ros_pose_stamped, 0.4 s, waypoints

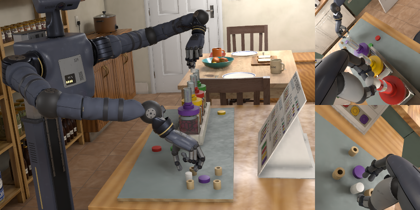R 713 -108 68, 0 0 -100, 89 46 0, 36, tips 15 21 125, 23 72 126, 6 73 125, -10 40 66, -21 39 60. L 415 441 279, 0 0 -100, -21 98 0, 14, tips 15 -31 124, 24 -60 126, 7 -60 125, -10 -43 56, -22 -42 51. Base. Camera 1445 -1230 669, -57 77 -28, 81 58 -8
right_pose: {position: {x: 0.7129, y: -0.1079, z: 0.0683}, orientation: {x: -0.522, y: -0.853, z: -0.002, w: 0.001}}
right_gripper: {position: 0.0359}
right_thumb: {thumb_x: 0.0146, thumb_y: 0.0213, thumb_z: 0.1246}
right_index: {index_x: 0.0233, index_y: 0.0719, index_z: 0.1259}
right_middle: {middle_x: 0.0059, middle_y: 0.0726, middle_z: 0.1252}
right_ring: {ring_x: -0.0098, ring_y: 0.0404, ring_z: 0.0659}
right_little: {little_x: -0.0210, little_y: 0.0394, little_z: 0.0598}
left_pose: {position: {x: 0.4153, y: 0.4411, z: 0.2786}, orientation: {x: -0.106, y: 0.994, z: 0.001, w: 0.000}}
left_gripper: {position: 0.0144}
left_thumb: {thumb_x: 0.0151, thumb_y: -0.0309, thumb_z: 0.1243}
left_index: {index_x: 0.0235, index_y: -0.0604, index_z: 0.1257}
left_middle: {middle_x: 0.0065, middle_y: -0.0602, middle_z: 0.1253}
left_ring: {ring_x: -0.0105, ring_y: -0.0427, ring_z: 0.0557}
left_little: {little_x: -0.0220, little_y: -0.0416, little_z: 0.0510}
base: {forward: 0.0000, left: 0.0000, turn_left: 0.000}

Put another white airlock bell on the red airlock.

right_pose: {position: {x: 0.7128, y: -0.1079, z: 0.0682}, orientation: {x: -0.522, y: -0.853, z: -0.001, w: 0.001}}
right_thumb: {thumb_x: 0.0147, thumb_y: 0.0212, thumb_z: 0.1246}
right_middle: {middle_x: 0.0059, middle_y: 0.0722, middle_z: 0.1259}
right_ring: {ring_x: -0.0098, ring_y: 0.0404, ring_z: 0.0655}
right_little: {little_x: -0.0217, little_y: 0.0395, little_z: 0.0593}
left_pose: {position: {x: 0.4157, y: 0.4420, z: 0.2639}, orientation: {x: -0.106, y: 0.994, z: -0.008, w: -0.001}}
left_gripper: {position: 0.0001}
left_thumb: {thumb_x: 0.0159, thumb_y: -0.0440, thumb_z: 0.1202}
left_index: {index_x: 0.0221, index_y: -0.0528, index_z: 0.1233}
left_middle: {middle_x: 0.0063, middle_y: -0.0547, middle_z: 0.1231}
left_ring: {ring_x: -0.0107, ring_y: -0.0430, ring_z: 0.0553}
left_little: {little_x: -0.0215, little_y: -0.0414, little_z: 0.0515}
